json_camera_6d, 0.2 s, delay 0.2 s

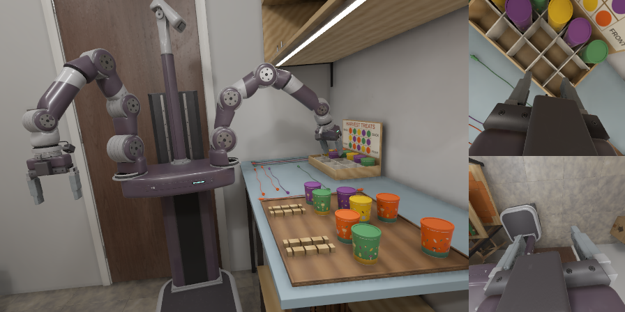R -521 122 715, 8 98 20, -98 11 -15, 94. L 450 -23 1098, 41 81 42, 60 11 -79, 60. Base. Camera 347, -8 -98 -20
{"right": {"position": [-0.521, 0.122, 0.715], "rotation": [0.168, 0.182, -0.969, -0.983, 0.110, -0.149], "gripper": 0.094}, "left": {"position": [0.450, -0.023, 1.098], "rotation": [0.690, -0.575, 0.439, 0.597, 0.110, -0.795], "gripper": 0.060}, "base": [0.000, 0.000, 0.000]}

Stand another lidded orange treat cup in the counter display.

{"right": {"position": [-0.521, 0.122, 0.715], "rotation": [0.167, 0.181, -0.969, -0.983, 0.111, -0.149], "gripper": 0.094}, "left": {"position": [0.414, 0.001, 0.999], "rotation": [0.776, -0.547, 0.316, 0.454, 0.136, -0.880], "gripper": 0.065}, "base": [0.000, 0.000, 0.000]}
